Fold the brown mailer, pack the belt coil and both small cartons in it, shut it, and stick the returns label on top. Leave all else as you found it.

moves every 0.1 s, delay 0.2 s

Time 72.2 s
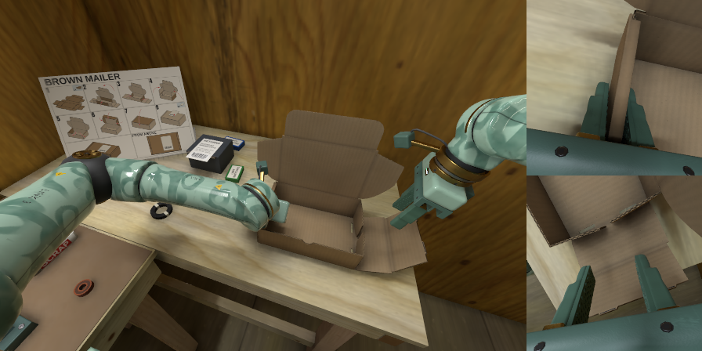C542 R571587315479597510553503585043e625540252 L503615343516579559596503471014e424563318 E516542

hold
hold
hold
hold
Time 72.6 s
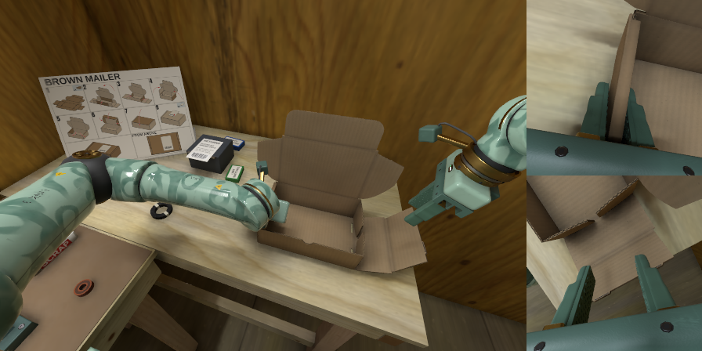C542 R574586315478597513557502582043e626540250 L503615343516579559596503471014e424563318 E516542

hold
R501503504
R501504505
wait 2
R501501502
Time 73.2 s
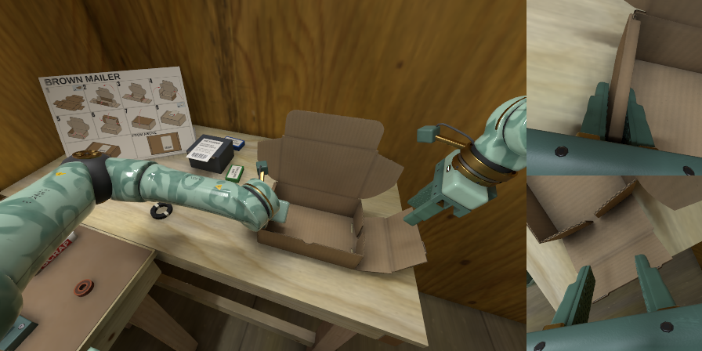C542 R574586315478597512557502582043e626540250 L503615343516579559596503471014e424563318 E516542

hold
R502502502499501501515
R505502501498507504500
R508503500497513508500
R510503500496516510500
R511504500496516511500
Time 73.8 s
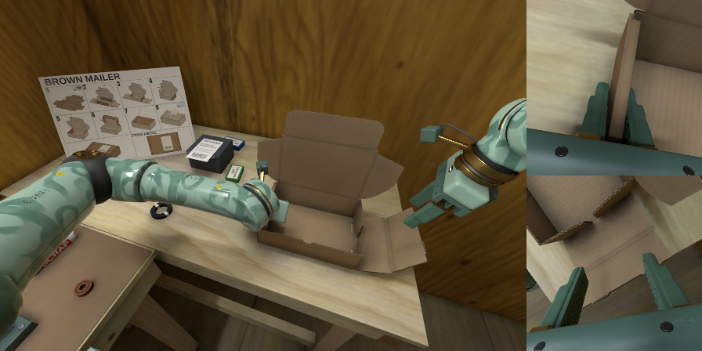C542 R575587315474596512564507576058e627541248 L504615343516579559596503471014e424563318 E516542

R510504500496516511500
R510504500496516510500
R510503500496516510500
R511503500496516511500
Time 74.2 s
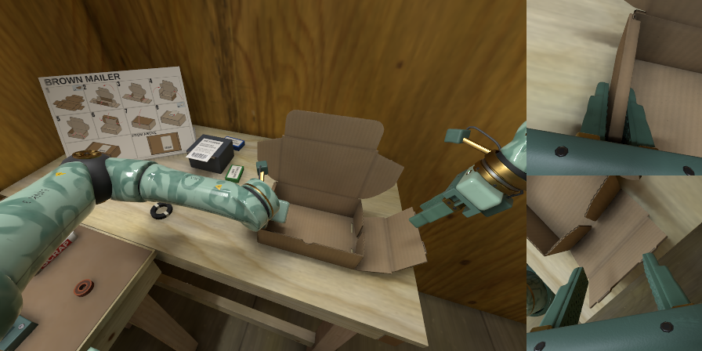C542 R579588314463592515578522559058e630543242 L503615343516579559596503471014e424563318 E516542

R511503500496516511500
R510503500496516510500
R510504500495516510500
R510503500495516510500
